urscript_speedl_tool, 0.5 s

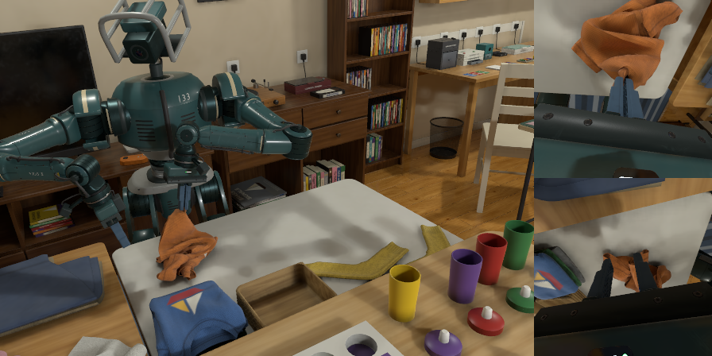R -405 609 972, 26 96 3, -46 9 88, 32. L -271 593 1112, -17 98 -15, -86 -22 -46, 3. Base. Camera 1496, -2 42 91, 100 6 0

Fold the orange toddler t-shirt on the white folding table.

speedl(in_tool([-0.034, 0.059, 0.043, -0.15, -0.02, 0.00]), a=5) # right
rq_move(182) # right
speedl(in_tool([0.078, -0.064, -0.032, -0.14, -0.06, -0.01]), a=5) # left
rq_move(243) # left
set_base([0.000, 0.000, 0.000])
